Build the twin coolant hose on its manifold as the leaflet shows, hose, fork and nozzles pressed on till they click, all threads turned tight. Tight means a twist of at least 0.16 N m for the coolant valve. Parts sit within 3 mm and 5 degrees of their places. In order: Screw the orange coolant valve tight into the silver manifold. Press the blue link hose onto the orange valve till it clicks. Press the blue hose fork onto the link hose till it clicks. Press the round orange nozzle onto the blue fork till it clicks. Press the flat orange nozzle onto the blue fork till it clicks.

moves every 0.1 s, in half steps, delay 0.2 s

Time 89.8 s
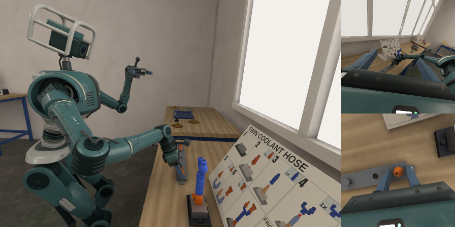C515 R516610407544590498496500400041e446557349 L455501506555507417417496444110e402567560

R500498500500500500500
hold
hold
hold
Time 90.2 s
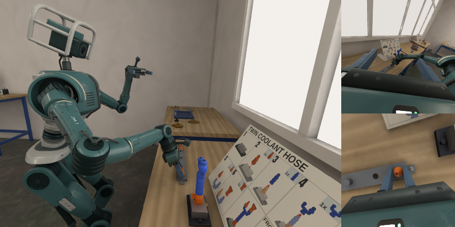C515 R516610407543590498496500400026e446557349 L455501506555507417417496444110e402567560

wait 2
R500488500
R500472500
R500454494
R501440486
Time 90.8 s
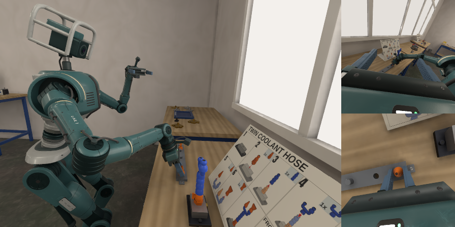C515 R516608407543590498496500400026e446556349 L455501506555507417417496444110e402567560

R505424472
R507416457
R509416447
R510416441
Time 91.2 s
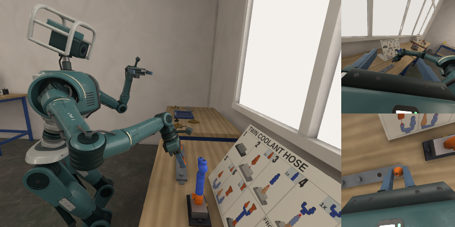C515 R517594403543590498496500400026e446551346 L455501507555507417417496444110e402567560

R509420434
R511424430
R511428427
R511436427
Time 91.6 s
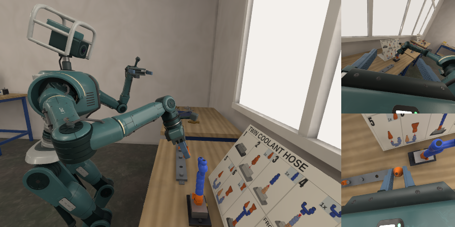C515 R519576389543590499496500400026e443543340 L455501507555507417417496444110e402567560

R510448433
R508462440
R507478454
R504494468
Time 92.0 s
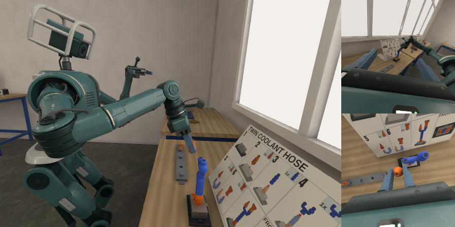C515 R521563374543590499496501400026e438536335 L455501506555507417417496444110e402567560

R504500483
hold
R500500500
hold
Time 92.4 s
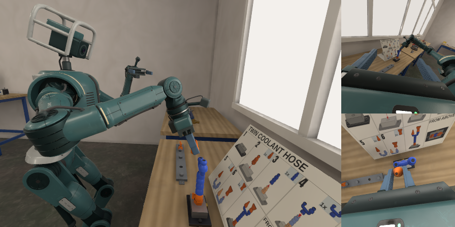C515 R522561368543590499496501400026e436534333 L455501506555507417417496444110e402567560

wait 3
R510502502
R517504504
R520508504
R520510504
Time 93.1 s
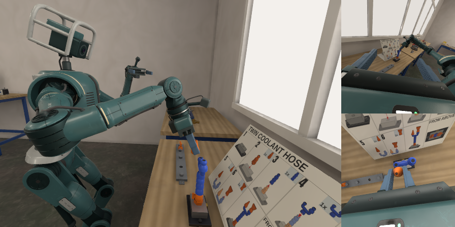C515 R522561368543590498495501400026e437535334 L455501506555507417417496444110e402567560

R515512502
R511516504
R507520502
R503522500
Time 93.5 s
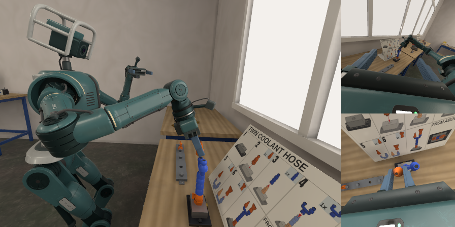C515 R526563369543590498495500400026e440536336 L455501506555507417417496444110e402567560

R500522500
R499522498
R499520498
R499524498
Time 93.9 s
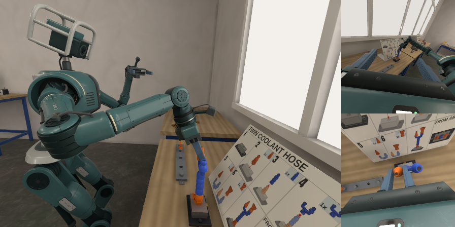C515 R527568369543590498496500400026e440538336 L455501506555507417417496444110e402567560

R499528498
R499530498
R502528499
R500530497
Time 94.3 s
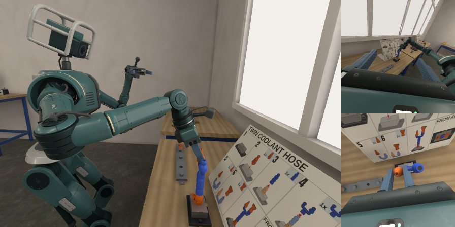C515 R527570369545590499496501400026e439538335 L455501507555507417417496444110e401567560

hold
hold
R499516498
R499504498
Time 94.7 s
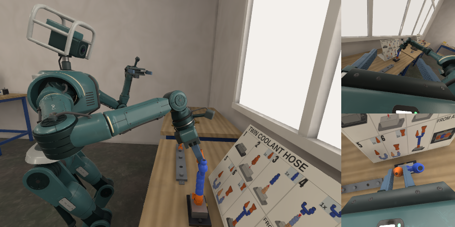C515 R527570369545589499496501400026e438538335 L455501507555507417417496444110e401567560

R500498500
R500496500
hold
R500496500500500500500
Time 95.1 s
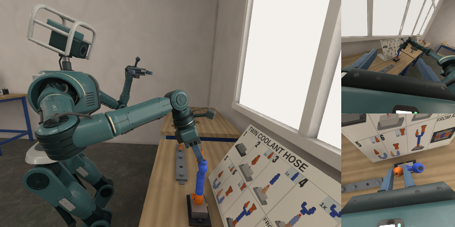C515 R527570369544590498496500400026e439538336 L456501506555507417417496444110e402567560

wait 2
R500498500
R500500500500500500514
R498502501
hold
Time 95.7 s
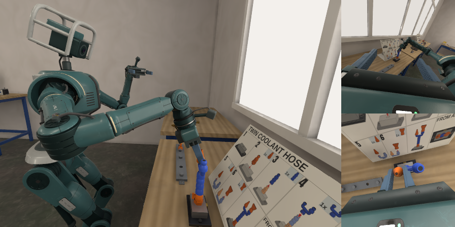C515 R527570369543590498495500400026e439538336 L456501506555507417417496444110e402567560

R500502500
R500498500
R500488500
R500474500
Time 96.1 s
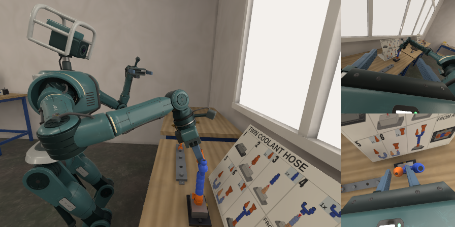C515 R527570369543590498495500400040e439538336 L455501506555507417417496444110e402567560

R500456503e508484503
R501444510
R497448527
R495462549500498500513
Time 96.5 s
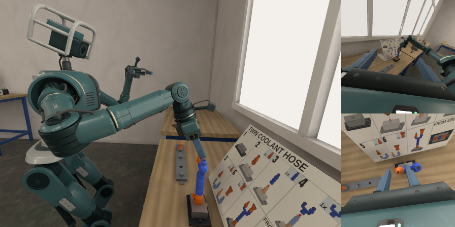C515 R527562370543590498495500400040e440536337 L455501506555507417417496444110e402567560

R494480572
R492496592499498498500
R490512601
R490522604500498500500
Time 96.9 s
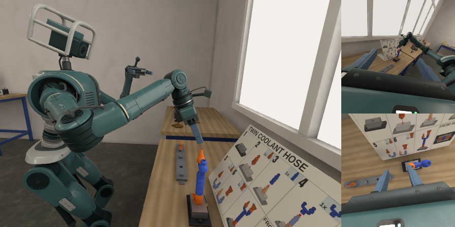C515 R526556382543590499496500400052e446536341 L455501506555507417417496444110e402567560

R490530604502498499500
R490534601500498497500
R489538597499496498500
R489540597
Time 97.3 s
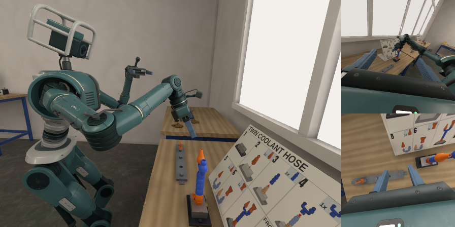C515 R524561405544590499498500400053e454540351 L455501506555507417417496444110e402567560

R490542599502496499500
R492544597
R491546596500498497500
R492546594500498497500
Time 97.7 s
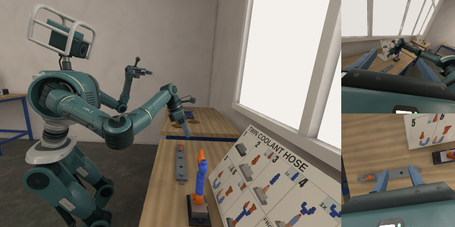C515 R522570427545589500500500400053e461545364 L455501506555507417417496444110e402567560

R491548596502496499500
R491548593
R491550593499498498500
R491548587499498498500
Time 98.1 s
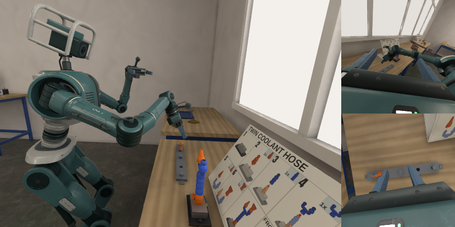C515 R520580448546589501502500400053e465550379 L455501506555507417417496444110e402567560

R492544576502498499500
R494538561502498499500
R494530545
R497520530
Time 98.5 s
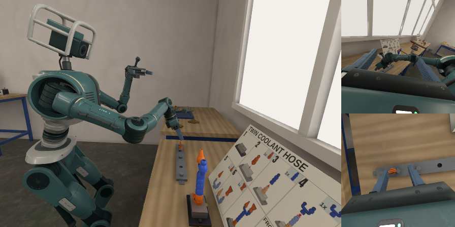C515 R518589464546589501503500400053e466554395 L455501507555507417417496444110e402567560

R498510515
hold
hold
hold
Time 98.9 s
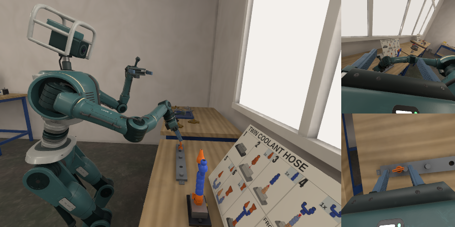C515 R517594471547588502504500400053e465556401 L455501506555507417417496444110e402567560

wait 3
R506510500500498500500
R511520504500494500500
R510532505500492500500
R507538502500492500500
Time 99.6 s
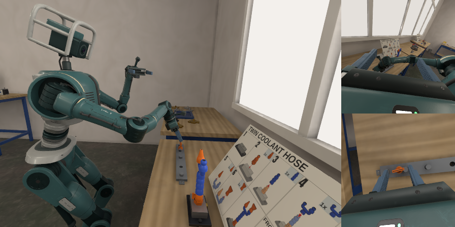C515 R518596471546589502505500400053e465556401 L455501506555507417417496444110e402567560

R503532500
R502522499
R500512500
hold
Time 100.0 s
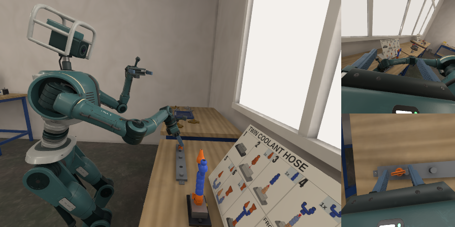C515 R520603472546589504509500400053e464558401 L455501506555507417417496444110e402567560

hold
R500500500500500500460
R500500500500500500460
R500500500500500500460
R500500500500500500462
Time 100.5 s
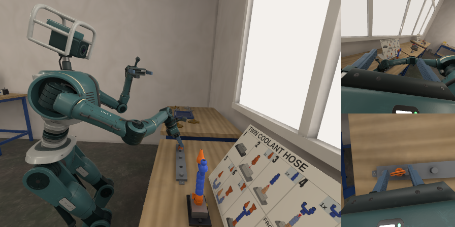C515 R520604472546589504509500400047e464559401 L455501506555507417417496444110e402567560

hold
hold
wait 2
R500486500
R500472500
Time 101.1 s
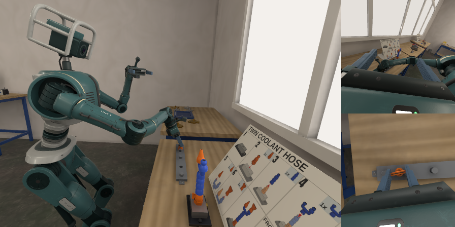C515 R520604472546589504509500400037e464559401 L455501506555507417417496444110e402567560

R501456489
R500446473
R500436452500502500500
R503432434
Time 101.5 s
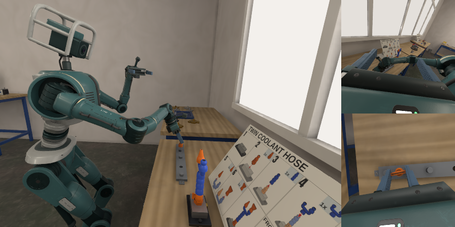C515 R520596470547588504510500400037e465557400 L455501507555507417417496444110e402567560

R503436421500502500500
R503438415500504500500
R502442411
R503444410498504501500
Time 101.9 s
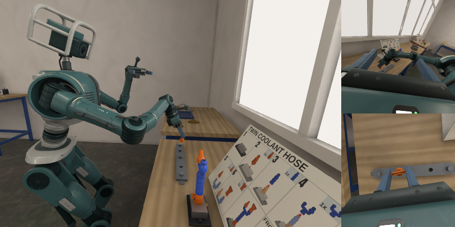C515 R520582455547588504508500400037e466552388 L455501507555507417417496444110e402567560

R503448410
R502450408500504500500
R501452406500504500500
R502454405498504501500
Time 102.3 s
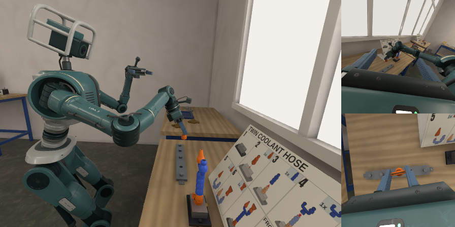C515 R520571438547588503506500400037e464547372 L455501507555507417417496444110e402567560

R502458405498504501500
R504460404500504500500
R503460402500504500500
R503460402500504500500
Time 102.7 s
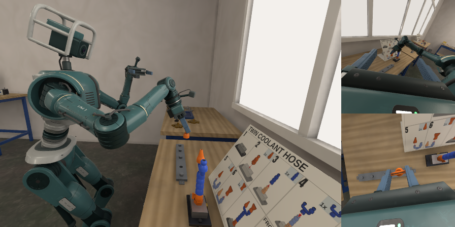C515 R521560415547588501502500400037e459541358 L455501507555507417417496444110e402567560

R501464401500504500500
R503468400498504501500
R503472400498504501500
R503476400500504500500
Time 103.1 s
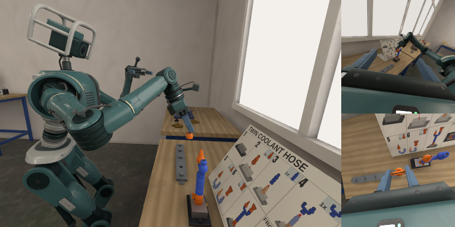C515 R521552393547588500500500400037e450536345 L455501506555507417417496444110e402567560

R503484400500504500500
R503488402
R500500415500502500500
R502508429
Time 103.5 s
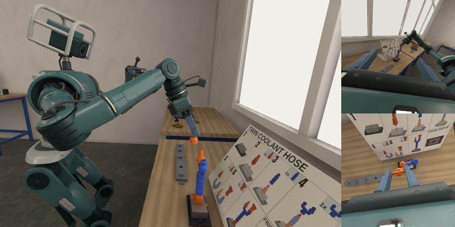C515 R521547370546589498497500400037e441532336 L455501506555507417417496444110e402567560

R502512451
R501512467498502501500
R500508484
hold
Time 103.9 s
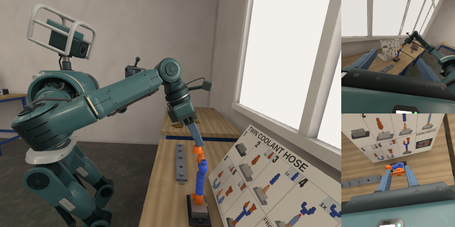C515 R522549357546589498496500400037e433530331 L455501506555507417417496444110e402567560

R500502500
hold
hold
hold
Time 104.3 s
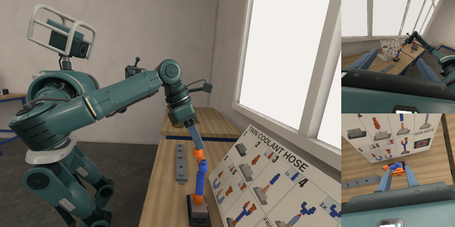C515 R522549356546589497496499400037e433530331 L455501506555507417417496444110e402567560

hold
R510502502
R517504504502498499500
R521506506
R520508504
R515512502
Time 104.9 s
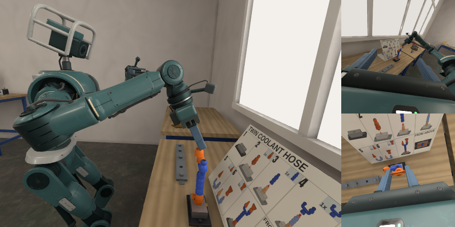C515 R523550356546589498496500400037e434531331 L455501506555507417417496444110e401567560

R511516501
R507520502
R503522500
R500522500
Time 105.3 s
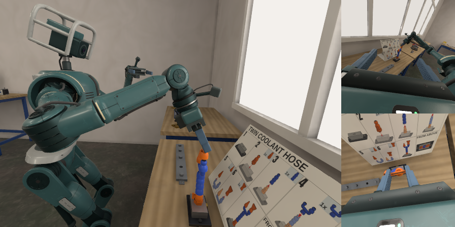C515 R527552356546589498496500400037e436532333 L455501506555507417417496444110e402567560

R498522501500498500500
R500520500
R500524500
R500530500
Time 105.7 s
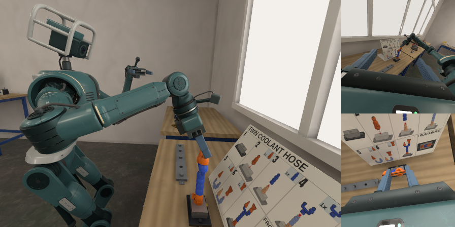C515 R527557357547588498497500400037e435532332 L455501507555507417417496444110e402567560

R500532500
R503530500
R501532502
hold
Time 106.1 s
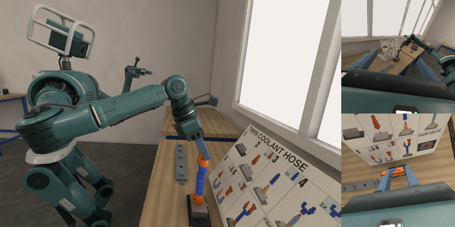C515 R527558357548588498497500400037e434532332 L455501507555507417417496444110e401567560

hold
R501516502
R500504500
R500498500
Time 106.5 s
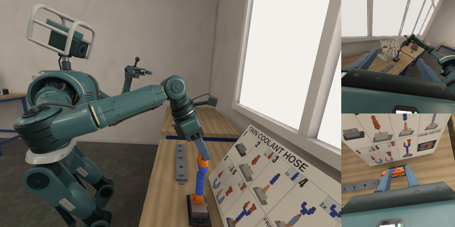C515 R527558357549587498497500400037e434532331 L455501507555507417417496444110e401567560

R500494500
hold
hold
hold
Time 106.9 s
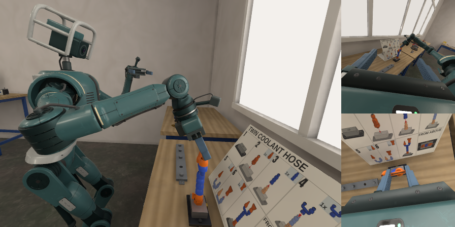C515 R527558357547589499497500400037e435533332 L456501506555507417417496444110e402567560

R500498500
R500500500499500498515
hold
hold
hold
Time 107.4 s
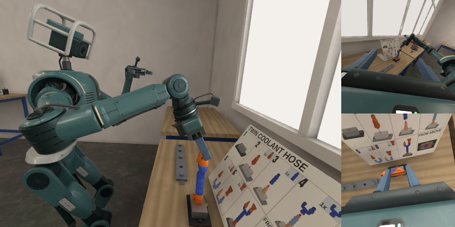C515 R527558357547588498497500400045e435533332 L455501506555507417417496444110e402567560

R500500500
R500488500
R497474500500500500518
R487458501
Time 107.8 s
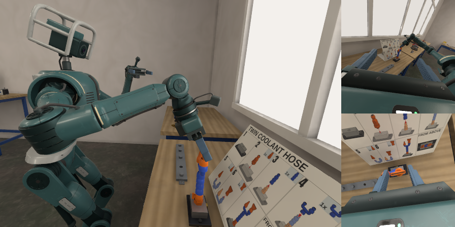C515 R527557357547588498497499400052e435533332 L455501506555507417417496444110e402567560

R473446502
R450444501
R430448502
R426460503
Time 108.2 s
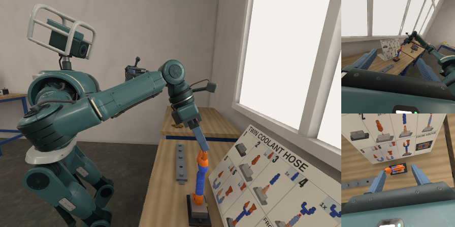C515 R524549357547588498497499400070e435531332 L456501506555507417417496444110e402567560

R433476502
R449486502
R464492502
R482498500
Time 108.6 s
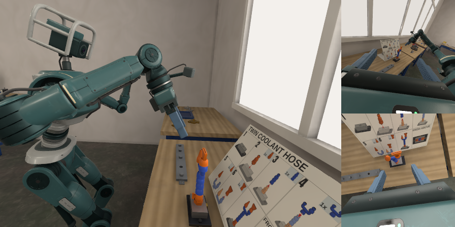C515 R508540357547588498497499400070e425525326 L455501506555507417417496444110e402567560

hold
hold
hold
hold
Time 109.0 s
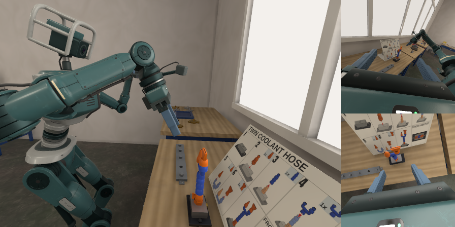C515 R505539357547588498497499400070e420523325 L455501506555507417417496444110e402567560

hold
hold
hold
hold
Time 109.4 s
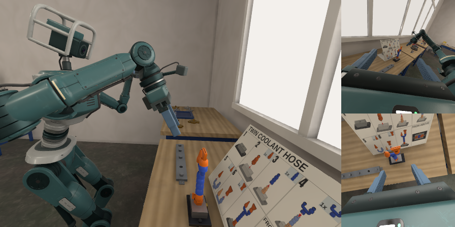C515 R505539357547588498497500400070e420523325 L455501506555507417417496444110e402567560

hold
hold
hold
hold
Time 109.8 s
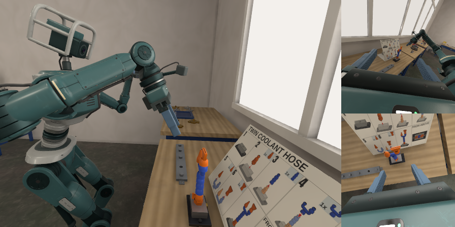C515 R505539357547588498497500400070e420523325 L455501506555507417417496444110e402567560

done
